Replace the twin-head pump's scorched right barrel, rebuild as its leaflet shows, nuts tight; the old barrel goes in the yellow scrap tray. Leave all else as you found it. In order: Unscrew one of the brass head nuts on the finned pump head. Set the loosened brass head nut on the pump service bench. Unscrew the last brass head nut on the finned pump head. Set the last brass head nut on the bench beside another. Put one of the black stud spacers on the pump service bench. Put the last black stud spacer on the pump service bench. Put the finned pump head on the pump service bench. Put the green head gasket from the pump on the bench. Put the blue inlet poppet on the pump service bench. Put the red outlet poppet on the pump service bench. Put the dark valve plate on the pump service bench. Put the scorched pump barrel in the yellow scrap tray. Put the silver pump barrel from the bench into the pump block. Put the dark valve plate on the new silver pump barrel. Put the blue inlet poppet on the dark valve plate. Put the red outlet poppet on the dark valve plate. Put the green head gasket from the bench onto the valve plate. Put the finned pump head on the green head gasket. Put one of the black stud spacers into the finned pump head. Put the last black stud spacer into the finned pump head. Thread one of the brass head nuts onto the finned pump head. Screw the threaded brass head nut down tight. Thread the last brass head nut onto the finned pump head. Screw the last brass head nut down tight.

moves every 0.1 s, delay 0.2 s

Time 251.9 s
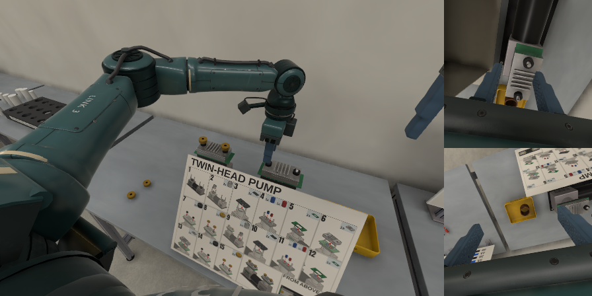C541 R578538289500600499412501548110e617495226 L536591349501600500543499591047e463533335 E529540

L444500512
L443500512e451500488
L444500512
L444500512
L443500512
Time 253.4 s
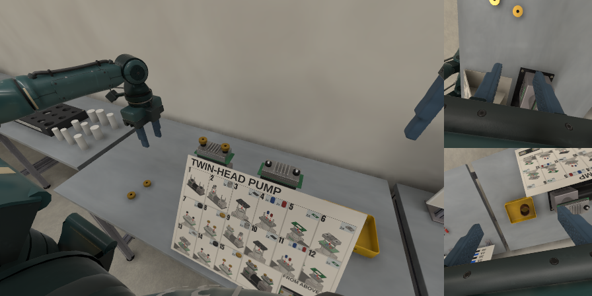C541 R578538289500600499412501548110e617496226 L448594367501600500543499590047e400540310 E529540

L477550505
L486554502e504504506
L494556501e508504511
L498556500
L500555500
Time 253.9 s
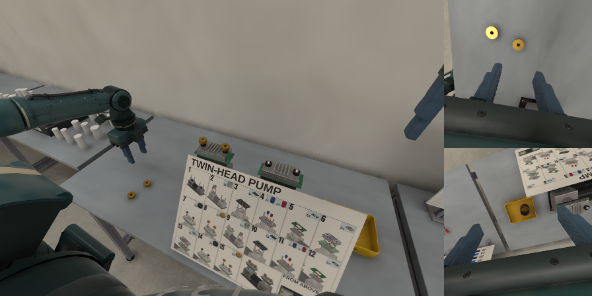C541 R578538289500600499412501548110e617496226 L432617371500600500542500591047e398543307 E529540

L500547499500500500500
L500533499
L500518500
L500508500
hold
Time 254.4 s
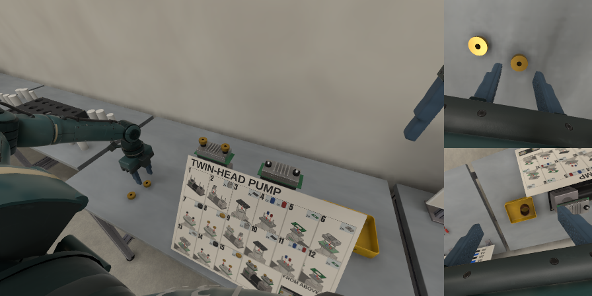C541 R578538289500600499412501548110e617496226 L431643371500600500542500591047e404548314 E529540

hold
hold
L500507501
L500514502
L500519502
L500517501
